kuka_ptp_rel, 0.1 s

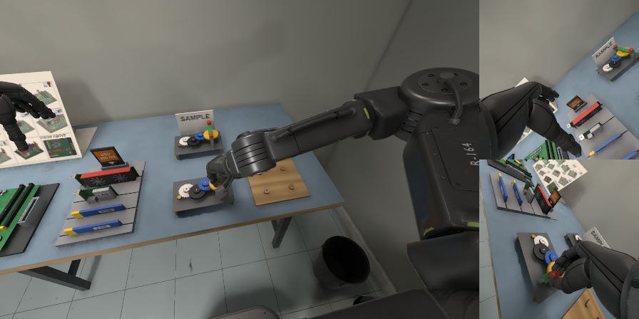R joints 102 36 -111 128 53 -57 72, 437 -27 105, 0 0 -100, 83 56 0, 8, tips 12 29 104, 19 50 105, 5 49 105, -8 36 47, -17 33 45. L joints -18 122 31 112 97 -58 43, 500 305 302, 0 0 -100, -100 0 0, 81, tips 13 10 103, 18 -89 104, 3 -90 105, -11 -90 102, -24 -88 86. Torso joints 712. Base. Head -12 47. Camera 131 -16 532, 66 -14 -73, -21 -98 0

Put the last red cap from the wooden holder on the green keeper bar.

R: PTP_REL {A1 -0.24, A2 0.01, A3 -0.08, A4 0.05, A5 -0.37, A6 -0.02, A7 0.16}
R: GRIP(0.0)
